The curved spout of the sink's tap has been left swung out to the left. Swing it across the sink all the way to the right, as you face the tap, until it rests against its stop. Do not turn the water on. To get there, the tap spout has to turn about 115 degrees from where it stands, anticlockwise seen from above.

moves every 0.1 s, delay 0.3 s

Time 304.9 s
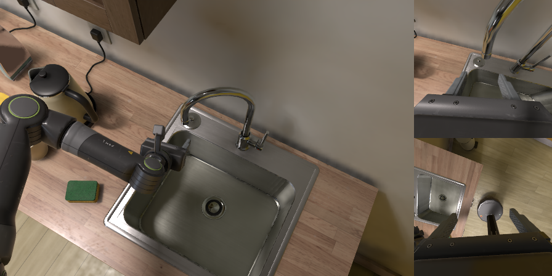C565 R529638207500600500491500400110e468610176 L479724356523565573595500470065e400668340

hold
hold
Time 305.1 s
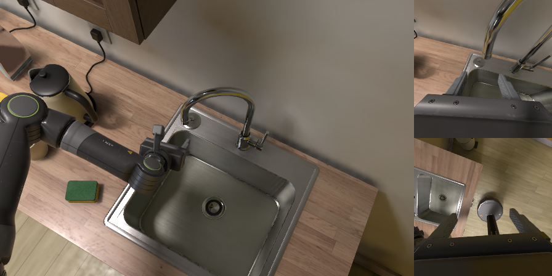C565 R529638207500600500491500400110e468610176 L479724356523565573595500470065e400667340

L502498506500501499493
L506498515501502499500
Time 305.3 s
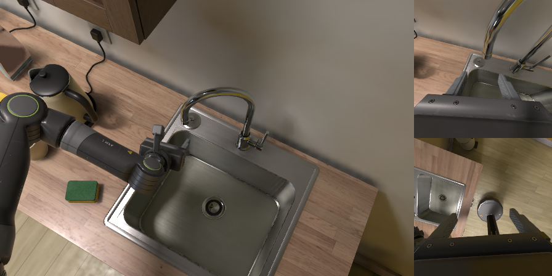C565 R529638207500600500491500400110e468610175 L479724356523565573595500470065e400667340

L510499525502502500500
L513499531502503499500
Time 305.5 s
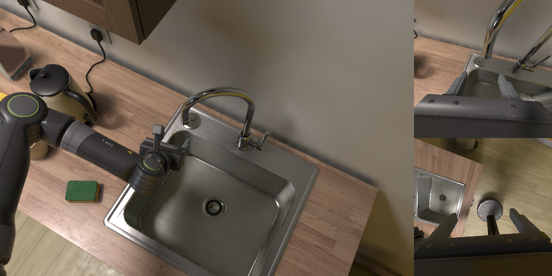C565 R529638207500600500491500400110e468610175 L480724357524565572595500469065e400666340

L512499530501503499500
L509498525501502499460
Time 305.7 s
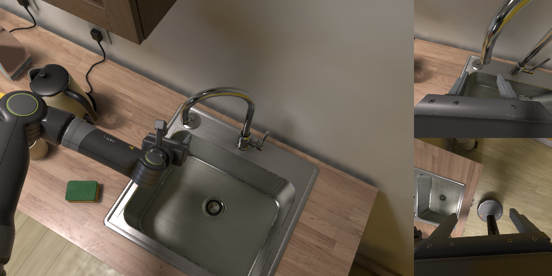C565 R529638207500600500491500400110e468610176 L483724364525563573594500467058e401666340

L505498516501501499460
L502498509501500500460
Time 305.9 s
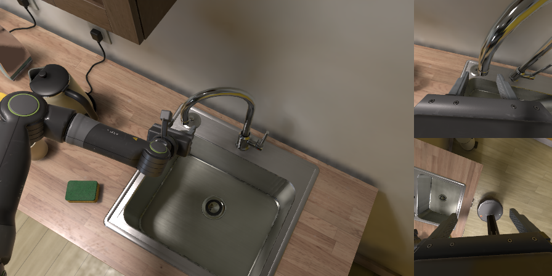C565 R529638207500600500491500400110e468610176 L485724370527563573594500465058e401666340

L500498503500500500471
hold
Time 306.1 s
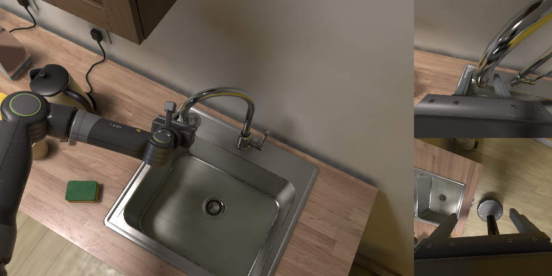C565 R529638207500600500492500400110e468610175 L487724374527562573594500465024e402667340

L501498499
hold
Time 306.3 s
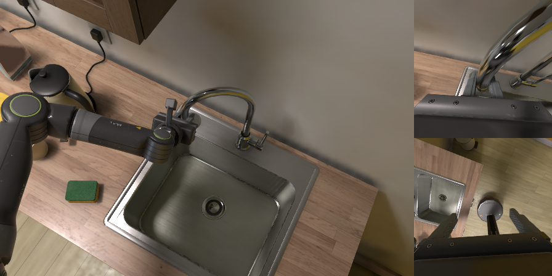C565 R528638207500600500492500400110e468610175 L487724375528562573594500465023e402667340

hold
L500498494
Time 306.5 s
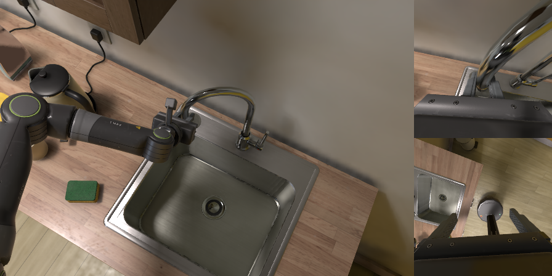C565 R529638207500600500492500400110e468611175 L487724375528562573594500465023e402667340

L501498488
L504498476499501500500
Re497499502 L508498464499502500500
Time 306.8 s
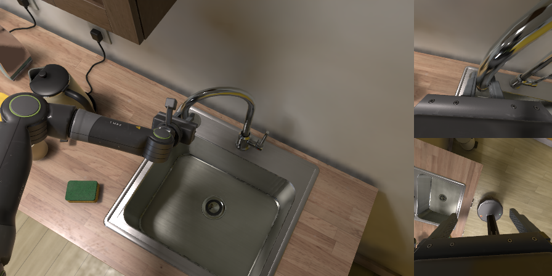C565 R529638207500600500491500400110e468611175 L487724375528562573594500465023e402668340

L515498456
L522499451498503500500
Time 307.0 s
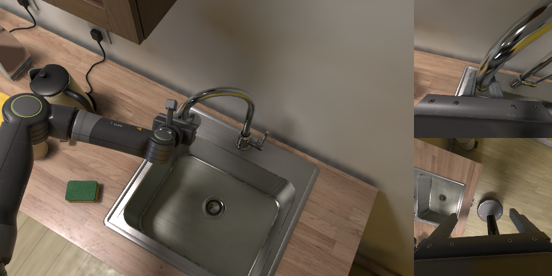C565 R529638208500600500491500400110e468611175 L487724373526562574594500467023e403670339

L530499452498503500500
L537498455
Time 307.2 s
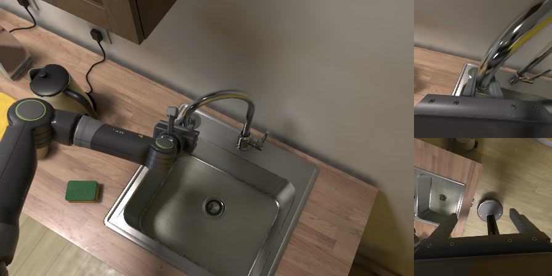C565 R529638208500600500492500400110e467610175 L488724365525563574595500468023e405679337

L543498461499503500500
L547498468
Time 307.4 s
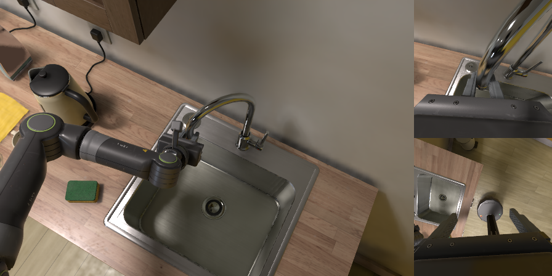C565 R528638207500600500492500400110e468610175 L493724354524564573595500469023e411693331

L551498475501503499500
R498501501e498498502 L552498481502503499500
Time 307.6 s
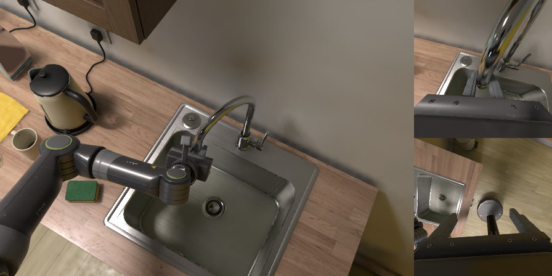C565 R528638206500600500491500400110e468610175 L502724343523564573595500470023e421704322

Re497497502 L552498487502503499500
L551498492502503499500
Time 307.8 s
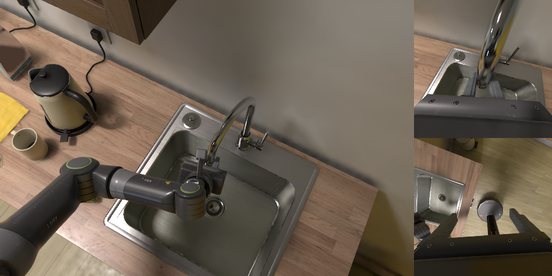C565 R528638206500600500491500400110e468611175 L512724336523564573595500470023e432711312

L551498499502502499500
L551498504502503499500
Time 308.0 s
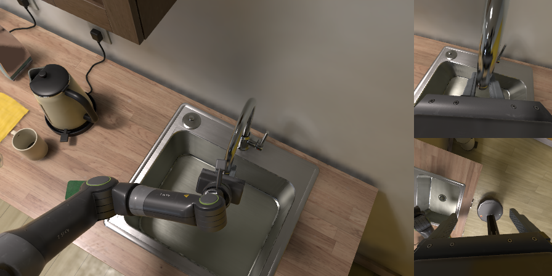C565 R529638206500600500491500400110e467610176 L524724333523563574595500470023e443713303

L547498508503503499500
R497500497e502505498 L543498510502503499500
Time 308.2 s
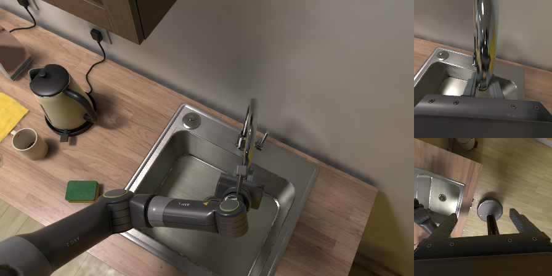C565 R528638207500600500492500400110e467610176 L535724332523562575596500471023e453712297

Re504507497 L535498511501503499500
R496501497 L526498510501503499500
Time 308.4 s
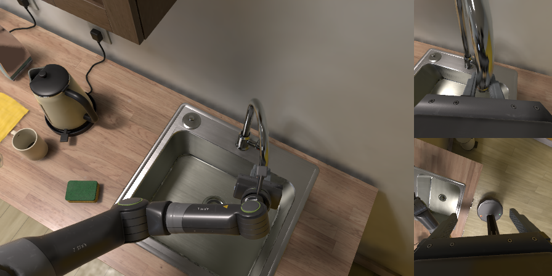C565 R529638207500600500492500400110e466608176 L543724334523560576596500471023e461707292

L517498507
L510498504
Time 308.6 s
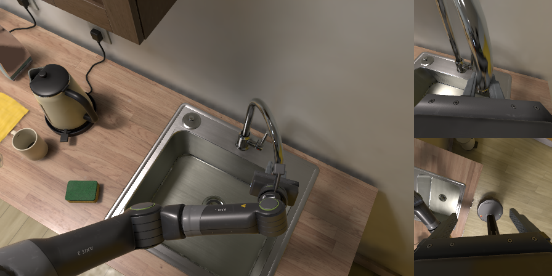C565 R529638207500600500492500400110e467609176 L554724337523559577596500472023e468702289

L508498503
L508498503501503499500
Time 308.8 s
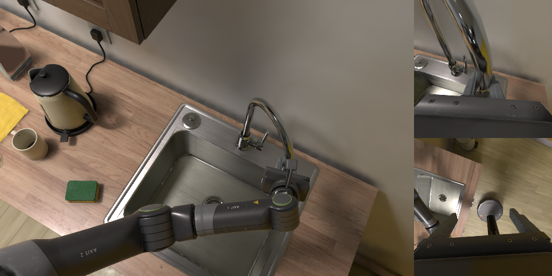C565 R529638207500600500491500400110e467610176 L558724339523559578596500472023e472698288

hold
hold
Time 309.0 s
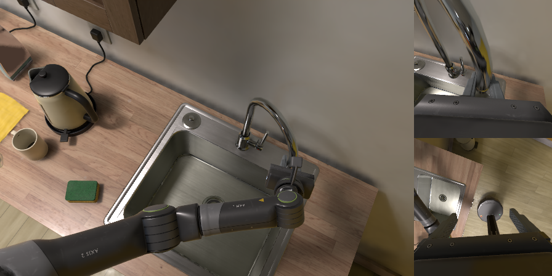C565 R529638207500600500491500400110e468610176 L559724340523559578596500472023e473696287

R501503500
hold
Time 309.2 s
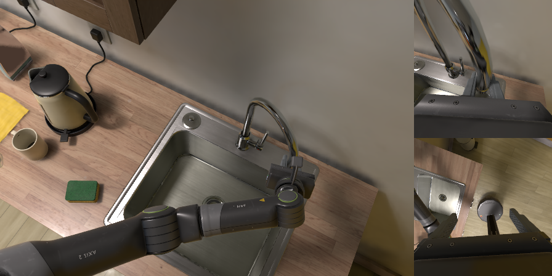C565 R527638206500600500491500400110e468611176 L559724340523559578596500472023e474695286

hold
L506497502501502499540
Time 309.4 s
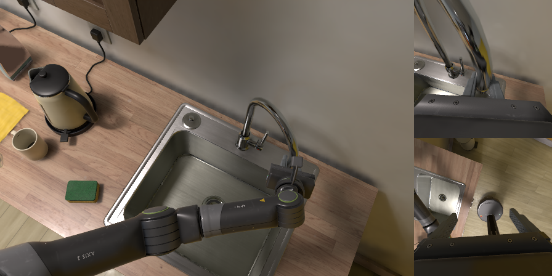C565 R527638206500600500491500400110e468611176 L559724340523559578596500472023e474695286

L503497501501502499540
L502497500501502499540
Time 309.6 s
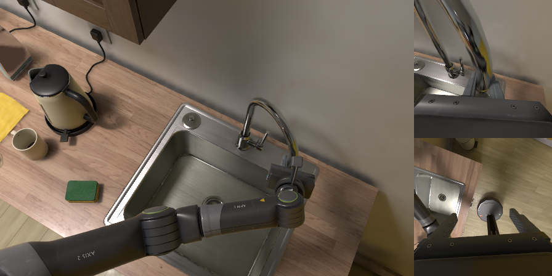C565 R527638206500600500492500400110e468611176 L559724340523559578596500472023e474695286

R499500499e501502499 L499497499501502500540
R495498497e503505498 L494497493501501500540
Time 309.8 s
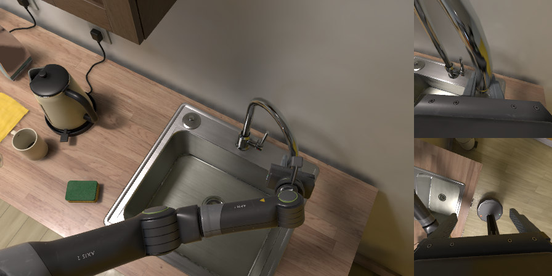C565 R528638207500600500492500400110e467610176 L559724340523559578596500472023e474696287

Re502504499 L495495486500500499536
L496491477
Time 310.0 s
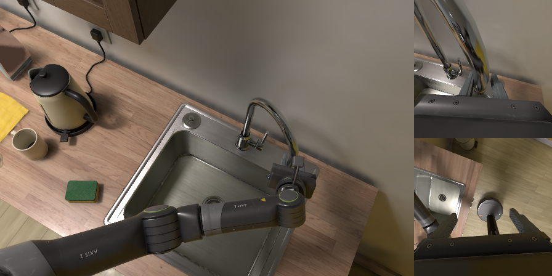C565 R530639208499600500491500400110e467609176 L561724340525558577595500470054e473697287

L499487469
L503488463
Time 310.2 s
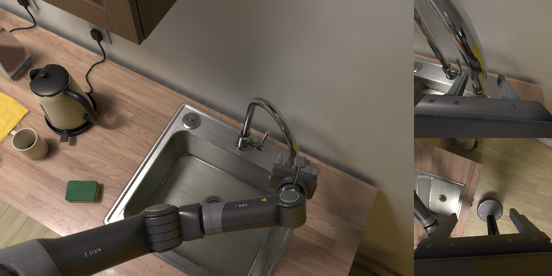C565 R530638208499600500492500400110e467609176 L560724338525558578595500470076e472698287

L505489461
L504491467
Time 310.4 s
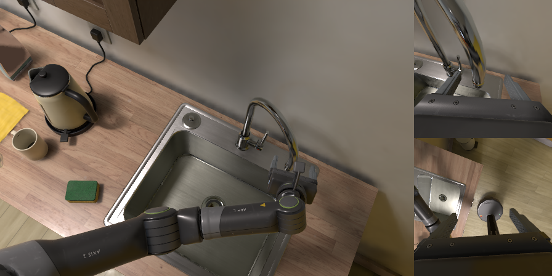C565 R529638207500600500492500400110e467609176 L560722333525558577595499470090e473699284

L502492476
R493501498 L499495488
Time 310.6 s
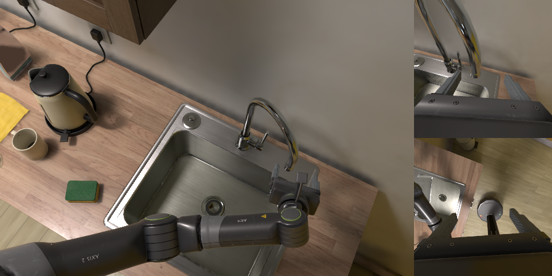C565 R529638207500600500491500400110e467609176 L561719322525558577595499470090e474700279

hold
hold
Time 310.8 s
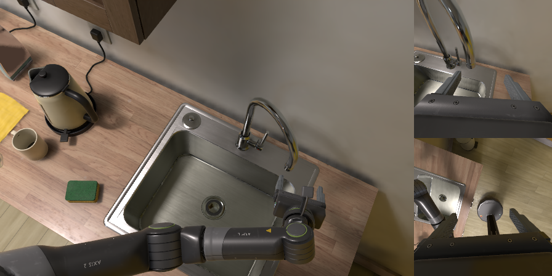C565 R530638207500600500491500400110e467610176 L562718318525558577595499470090e475700276

hold
hold
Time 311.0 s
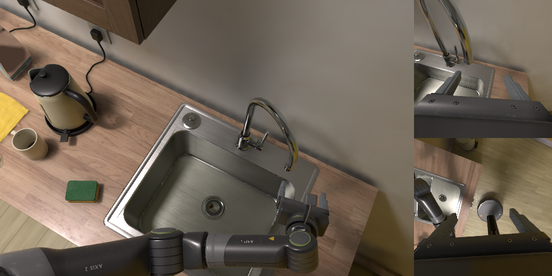C565 R529638207500600500491500400110e467610176 L562717316525558577595499470090e476700275

hold
hold
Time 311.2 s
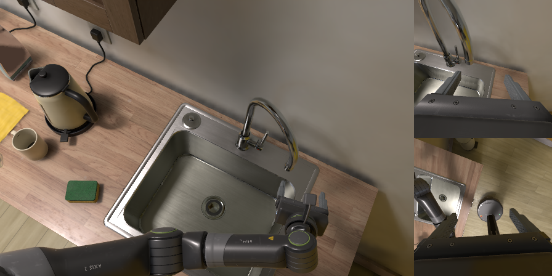C565 R529638208500600500492500400110e467610176 L562717316525558577595499470090e476700276

hold
hold
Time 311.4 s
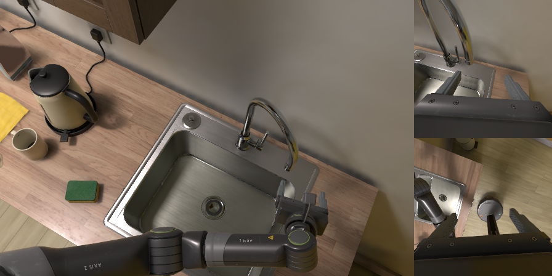C565 R529638207500600500492500400110e468610176 L562717316525558577595499470090e476700275

hold
hold
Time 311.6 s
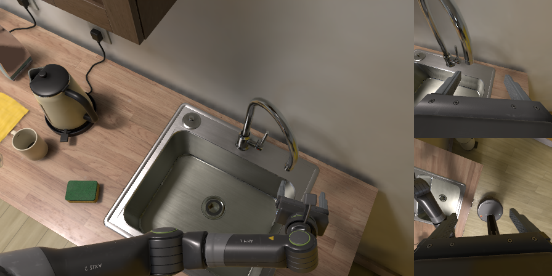C565 R529638207500600500491500400110e467610176 L562717316525558577595499470090e476700275

hold
hold
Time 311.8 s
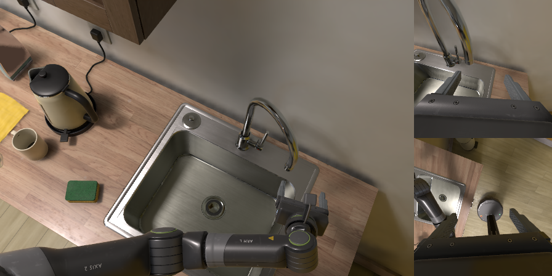C565 R529638207500600500491500400110e467610176 L562717316525558577595499470090e476700276

L498498498
hold
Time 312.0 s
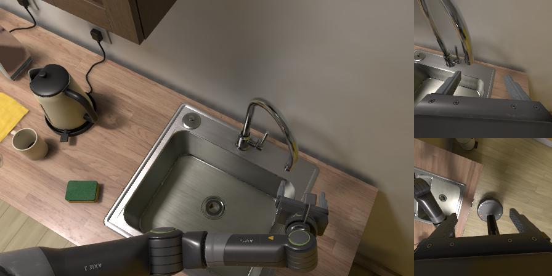C565 R529638207500600500491500400110e467610176 L562717316525558577595499470090e476700276

hold
hold
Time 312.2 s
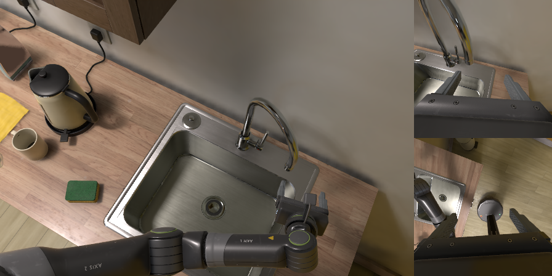C565 R529638207500600500492500400110e467610176 L562717316525558577595499470090e476700275

hold
hold
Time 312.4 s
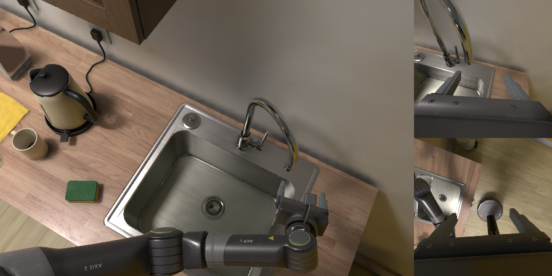C565 R529638207500600500491500400110e467610176 L562717316525558577595499470090e476700275

done
